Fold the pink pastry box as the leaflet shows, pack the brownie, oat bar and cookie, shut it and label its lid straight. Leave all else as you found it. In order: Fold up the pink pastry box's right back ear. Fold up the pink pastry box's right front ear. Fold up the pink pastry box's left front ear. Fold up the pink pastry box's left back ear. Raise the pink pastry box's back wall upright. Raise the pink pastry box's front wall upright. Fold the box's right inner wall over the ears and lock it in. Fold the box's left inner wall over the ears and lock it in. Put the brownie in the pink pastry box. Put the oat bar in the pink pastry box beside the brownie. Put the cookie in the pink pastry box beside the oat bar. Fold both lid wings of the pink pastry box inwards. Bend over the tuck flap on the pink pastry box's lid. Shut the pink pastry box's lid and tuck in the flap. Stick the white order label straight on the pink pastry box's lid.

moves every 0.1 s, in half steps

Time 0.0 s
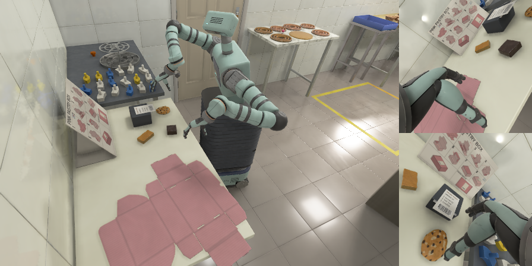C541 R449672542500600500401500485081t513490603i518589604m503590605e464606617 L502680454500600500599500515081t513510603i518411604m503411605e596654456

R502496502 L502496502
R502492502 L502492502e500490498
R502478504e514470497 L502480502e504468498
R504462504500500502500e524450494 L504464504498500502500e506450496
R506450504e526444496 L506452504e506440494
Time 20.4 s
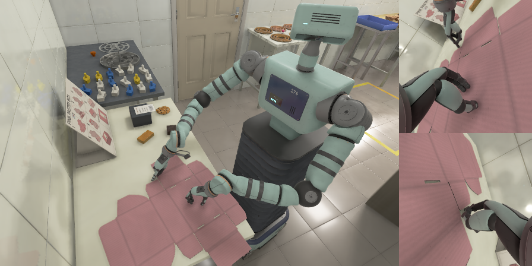C541 R460711421482596520434503425000t527565579i523589604m504534554e509656498 L505710382496599490596501473030t512483604i518441605m504439605e600661363

R498506502473500480500i502504497 Lt503498500i501495501
R496506504468498478500
R496508504468498478500i503503497
R498506502468500478500i504503498 Li502494501
R500504500468500478500i504501499
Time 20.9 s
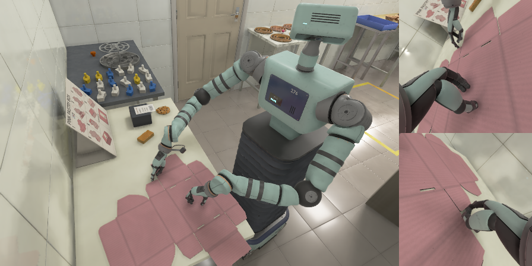C541 R460713421502600492434495425000t527565579i522591601m504534554e509657505 L505710382496599490596501473030t512483604i518441605m504439605e600661363

R500498500470498478500i504503499
R502488498471498480500i505503499
R504474494475500484500 Lt503497500i501493501
R507466487481500489500i506503499
R513460479492498495500 Li502493502
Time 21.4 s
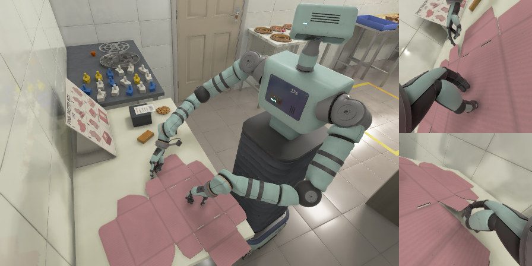C541 R461708420517593467432487428000t527565579i523591601m504534554e509656510 L505710382496599490596501473030t512482604i518440605m504439605e600661363

R520456471i506503499
R528460462504498502500 L504522500i502493502
R531470454510498505500 Li502492501
R534482446517496509500i503502500
R536496443521498511500i502498501 Li502492501
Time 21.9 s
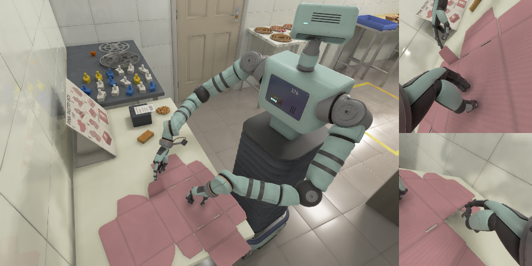C541 R469698409513595472433488427000t527565579i530598599m504534554e508655503 L506710382496599490596501473029t513481604i518440605m504439605e600661363

R536508443525500512500i499498502 Lt503498501
R533518448527500514500i496499501
R529526454527498514500i495497502 Lt503499501
R527530458523498514500i497497502
R522536466519500513500i498496502 Lt503500500
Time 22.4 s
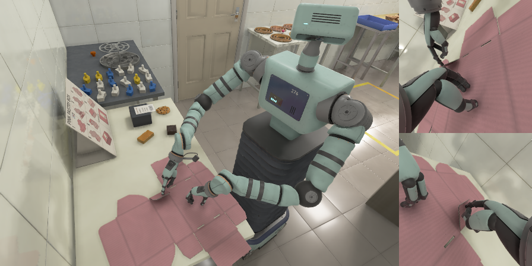C541 R477704397501600492435495424000t527565579i527596600m504534554e511657490 L506710382497599490596501473029t513481605i518440605m504439605e600661363

R516534475513500509500i497494503
R507520487506500504500i498494502 L502520502
hold
Ri499497501
Ri499499500 L504520502t502500500i501492501
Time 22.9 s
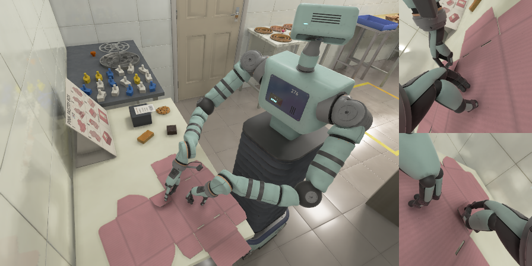C541 R479709394497600498435497424000t527565579i524590603m504534554e513658484 L506710382496599490596501473030t513481605i518440605m504439605e600661363

R500498502
hold
R493482511i500501500
R482458525i501501500
R480440529 L502522502t502501500
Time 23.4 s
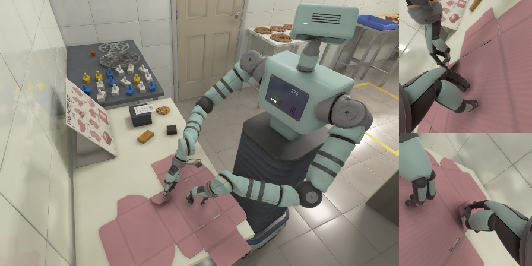C541 R477704397497600498435496424000t527565579i524591603m504534554e511657487 L506710382496599490596501473029t513481604i518439605m504439605e600661363

R484432529i501500499
R501448540504500502500i500501499 Lt502501501i501492502
R522474559508500505500e492500555
R537496574511500507500i500501500
R546510581513500507500 Li501491501
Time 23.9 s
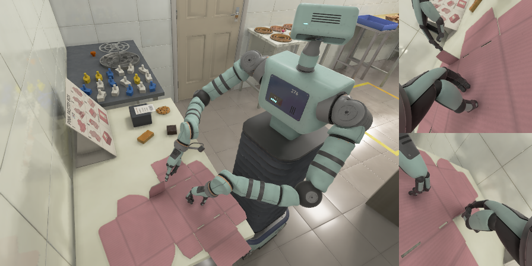C541 R480693410493600502435497424000t527565579i524592602m504534554e508656501 L506710382496599490596502473030t513482605i518440606m504439605e600661363

R548516583512500505500
R548516585512500505500
R548516585513500507500 Li501490501
R550516583515500507500
R550516585515500507500 Lt503502500
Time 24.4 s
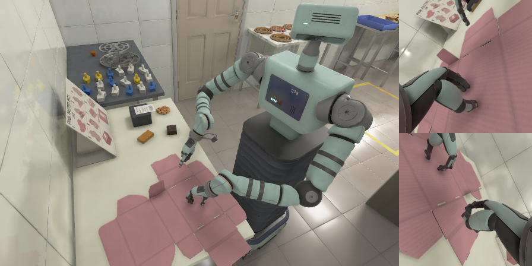C541 R493697434486598513435501424000t527565579i524592602m504534554e515660520 L506710382496599490596501473029t512481605i517440606m504439605e600661363

R550516585513500507500e527500566
R545520577513500507500e526498558
R538524566513500507500e529500548
R527528544e524502532
R513530521504502500500e515504517
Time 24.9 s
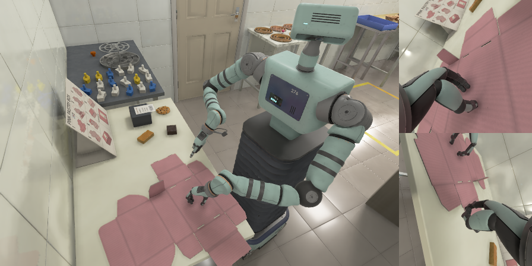C541 R504703453480595522435504424000t527565579i524592602m504534554e522660536 L506710382495599490596502473030t512482604i517440605m504439605e600661363

R505534508 Li502489500
R500534500
R503526492498500498500
R509512485496498496500
R507504487485500491500 L502520500t501496500i500500501m500502500
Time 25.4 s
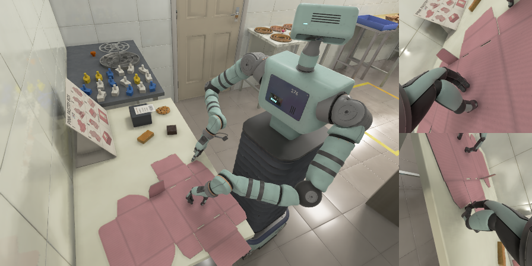C541 R506711453481596521435504424000t527565579i524592602m504534554e524662535 L506710382496599490596501473030t512481604i518438605m504439605e600661363

R500504496475500484500 Lt501489498i500506500m500504499
R496504502470498478500 Lt502484496i500510498m500505498
R496506504468498478500 Lt502485497m500504499
R498506502468500478500i503502499 Lt500508502i501499501m500497501
R500504502468500478500i503502499 L510520497i501496502
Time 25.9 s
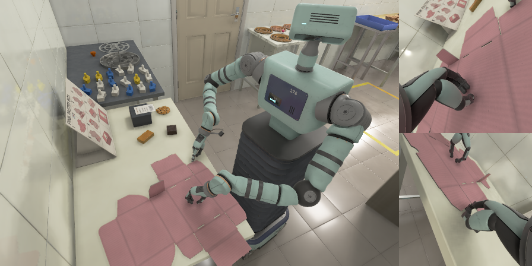C541 R506713453500600495435496425000t527565579i523591602m504534554e525655545 L505710382495599491596502473013t514469602i517443603m504443604e600661363

R502500500471500480500 Lt499514503i501495503
R502494498471500480500i504502499 L510522495t499515503i501494503
R504482494473500482500i504502499 L510524495t499516502
R505472492477500486500i505502499 Lt500515502i501493502
R511464483485498489500e486480507 Lt500515502i502493502
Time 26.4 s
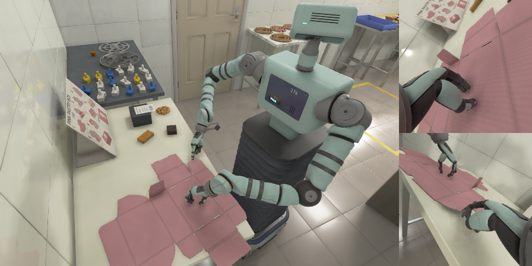C541 R507710452516594469432488427000t527565579i523592602m504534554e526649552 L505710382495599490596502473025t512478604i517442605m504440605e600661363

R514456475e482486495 L508526495t500514501i502492502
R522456464502498502500i505501500e487502485 Lt500514501
R527462456506498504500e490518473 L508524495i502491501
R533476448512498505500i504501500e489536455 Lt501511501
R536488443519498509500e490548437 Li503491501
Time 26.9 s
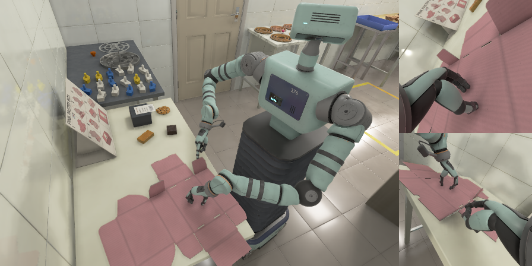C541 R513699443515594469433487427000t527565579i528597600m504534554e523652547 L505710382496599490596502473032t512485604i517440605m504440605e600661363

R536502441523498512500i500496502e493556424 Lt501508501
R534512442525500514500i499493503 Lt501507501
R531522448527500514500 Lt501505501
R529524452527498514500i498494502 Lt501503500
R525530460521498513500i498497501 Lt501499500
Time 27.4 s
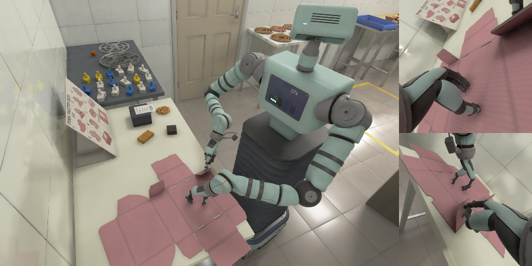C541 R522703430503599490434494425000t527565579i528592602m504534554e524667525 L505710382496599490596501473040t512490605i519435606m504440605e600661363

R520536469515500511500i497497501 L506524496t501497500i501498501
R513528481511500507500i497499500 L506522498t501496500i500499501
R505512492i497500500 Lt501494500i500501501
Ri497500500 Lt501494500i500502500
Lt502492500i500503500
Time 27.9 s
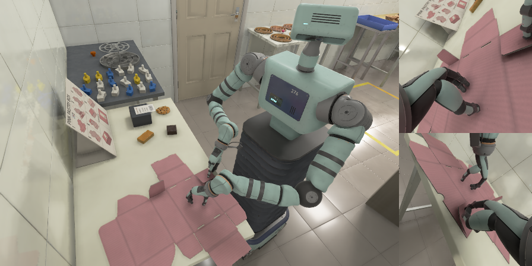C541 R525708426497600498435497424000t527565579i524591602m504534554e527671518 L506710382495599491596502473039t512489605i519434606m504440605e600661363

Ri499500500 Lt502491500i500504500
Lt502490499i500505500
Ri500501500 Lt502489499i500506500
R494502496 Lt502488498i499507499
Ri501501500 Lt502489498i499508499
